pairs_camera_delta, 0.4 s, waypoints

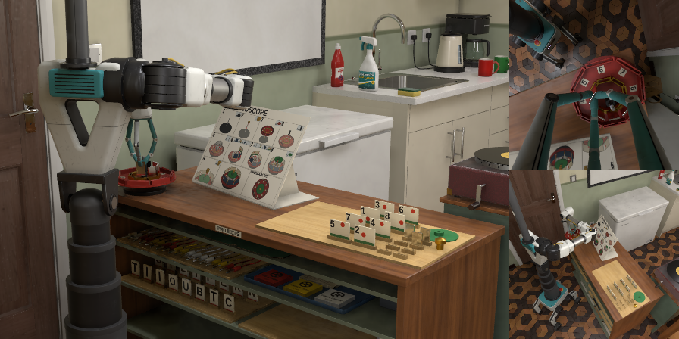R -363 -22 2596, 0 97 25, 6 -25 97, 0, tips 0 -8 199, 4 3 199, -5 4 199. Base. Camera 1543, 0 -97 -25

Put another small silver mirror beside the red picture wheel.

position x=+0 y=+3 z=+1 rotation rx=+0.5 ry=+0.0 rz=+0.1 grip=+3 thumb thumb_x=+1 thumb_y=+14 thumb_z=-5 index index_x=-12 index_y=-12 index_z=-6 middle middle_x=+9 middle_y=-10 middle_z=-5 | base forward=+0 left=+0 turn_left=+0.0
